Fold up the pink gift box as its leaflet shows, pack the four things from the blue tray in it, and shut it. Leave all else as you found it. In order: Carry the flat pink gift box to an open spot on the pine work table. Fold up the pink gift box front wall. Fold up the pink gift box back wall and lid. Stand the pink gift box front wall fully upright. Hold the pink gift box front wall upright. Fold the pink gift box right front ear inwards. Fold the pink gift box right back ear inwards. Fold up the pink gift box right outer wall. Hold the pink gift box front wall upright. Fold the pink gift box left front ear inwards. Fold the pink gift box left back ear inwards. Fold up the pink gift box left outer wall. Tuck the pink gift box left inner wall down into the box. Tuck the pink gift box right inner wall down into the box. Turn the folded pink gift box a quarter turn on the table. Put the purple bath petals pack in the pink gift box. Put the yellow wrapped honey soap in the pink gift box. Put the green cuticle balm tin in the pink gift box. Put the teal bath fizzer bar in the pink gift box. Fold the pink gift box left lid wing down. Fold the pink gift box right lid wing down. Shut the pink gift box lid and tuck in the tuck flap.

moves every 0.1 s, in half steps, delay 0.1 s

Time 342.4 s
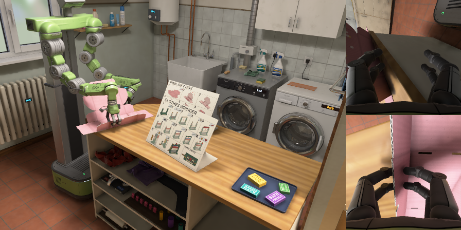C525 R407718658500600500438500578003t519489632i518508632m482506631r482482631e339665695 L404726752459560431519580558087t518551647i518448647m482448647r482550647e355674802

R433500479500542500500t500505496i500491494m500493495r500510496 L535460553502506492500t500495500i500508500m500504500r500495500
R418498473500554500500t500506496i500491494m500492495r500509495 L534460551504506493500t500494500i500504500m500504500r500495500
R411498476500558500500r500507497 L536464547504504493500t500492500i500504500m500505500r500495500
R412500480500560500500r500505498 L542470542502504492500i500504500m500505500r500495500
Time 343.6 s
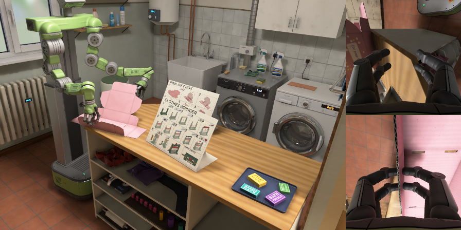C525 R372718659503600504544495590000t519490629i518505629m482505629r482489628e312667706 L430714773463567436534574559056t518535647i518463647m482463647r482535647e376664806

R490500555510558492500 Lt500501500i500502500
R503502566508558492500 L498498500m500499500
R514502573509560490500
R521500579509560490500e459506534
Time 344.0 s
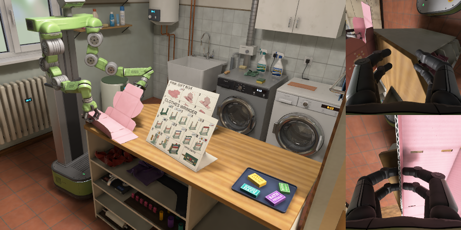C525 R371718672513599508580485558000t519490628i518505629m482504629r482489628e301666715 L430713773464568436534573559053t518534646i518466647m482465647r482534647e376664806

R527500580507558489500e459512528
R531500579507558487500
R536500576505560487500
R540500575503560486500
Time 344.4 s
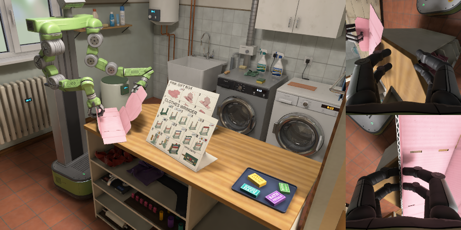C525 R376718686522597505594477525000t519490628i518504629m482504629r482489628e295668719 L430714773464568436534573559053t518534646i518466647m482465646r482534647e376665806

R547500574501558486500
R552500571501558486500
R556500568501560488500t500503499r500503499
R562498563500560492500
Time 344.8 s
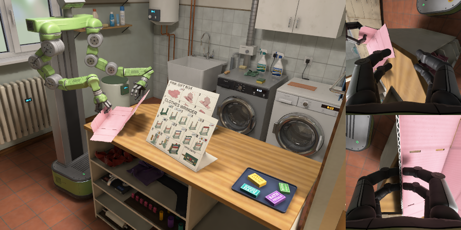C525 R386718701531595494594469484000t519490628i518504629m482504629r482489628e291667719 L430714773464568436534573559053t518534646i518466647m482465646r482534647e376665806

R565498558501558496500
R561498547500552498500
R546498533500540498500
R523498517502522498500
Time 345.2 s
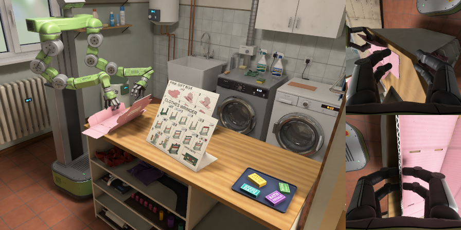C525 R399718713529594481579465449000t519490629i518504629m482504629r482489628e305667718 L430714773464568436534573559053t518534646i518466647m482465646r482534647e376665806

R503498505
hold
hold
hold
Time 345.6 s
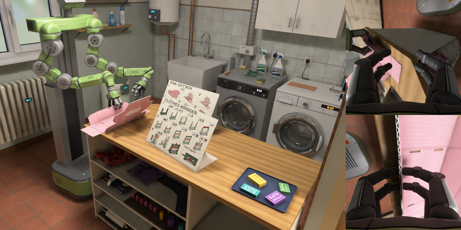C525 R402717715527594479573465441000t519489629i518504629m482504629r482489628e309666719 L430714773464568436534573559053t518534646i518466647m482465646r482534647e376665806

R498500500500500500500
R499500496
R499502496
hold
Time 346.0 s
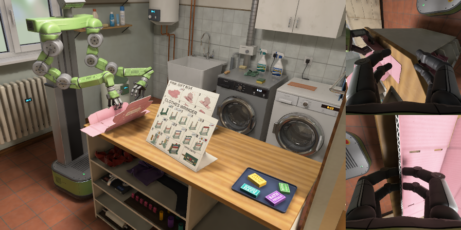C525 R402718715527594478573466442000t519489629i518504629m482504629r482489628e309666719 L430714773464568436534573559053t518534646i518466647m482465646r482534647e376665806

hold
Ri500494496
Rt500500503i500499502m500499502r500499504
Rt500483515i500518516m500518516r500482516
Rt500459520i500545521m500545522r500457521
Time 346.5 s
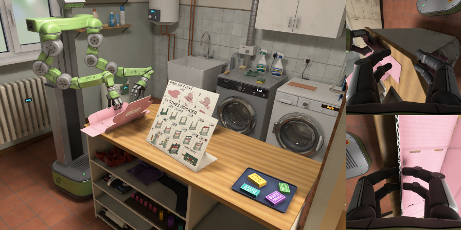C525 R402718715527594478573465441001t519488631i518505631m482505631r482487631e309666719 L430714773464568436534573559053t518534646i518466647m482465646r482534647e376665806

Rt500448514i500557515m500557515r500449514
Rt500456502i500550501m500551501r500457502
Ri500529496m500529496
Ri500514496m500514496r500489497
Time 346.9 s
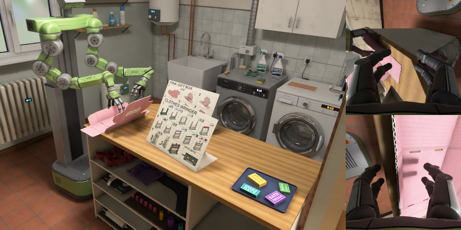C525 R402718714527594479573466441118t519432648i518565649m482565649r482433648e309666719 L430714773464568436534573559053t518534646i518466647m482465646r482534647e376665806

Rt500497499
hold
Ri500501500m500501500r500499500
R498496500t500503500i500498500m500498500r500502500
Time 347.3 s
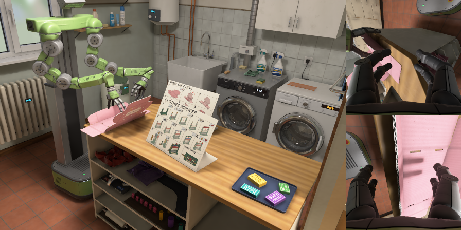C525 R402718714527594479573466441126t519426647i518574646m482574646r482427646e309666719 L430714773464568436534573559053t518534646i518466647m482465646r482534647e376665806

R498474500505500505500t500505501i500494502m500494502r500506502
R498446498511500513500t500501500i500499500m500499500r500501500
R501422494514496520500t499500500i500499500m500499500r500501500
R504414493516492522500t500504501i500493502m500494502r500506502e559458495
